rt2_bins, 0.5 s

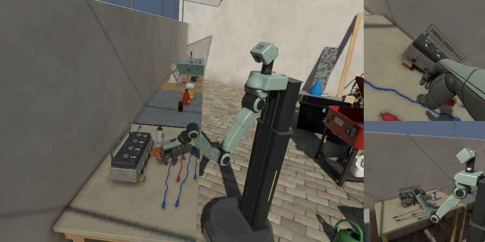R 636 50 118, 0 -11 -99, 87 -48 5, 26, tips 20 33 149, 31 79 150, 8 79 150, -14 48 80. Base. Camera 887 1122 870, -26 -88 -40, -96 27 4

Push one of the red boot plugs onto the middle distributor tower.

0 104 146 91 145 127 149 196 128 128 128 128 128 128 128 128 128 128 128 128 128 128 128
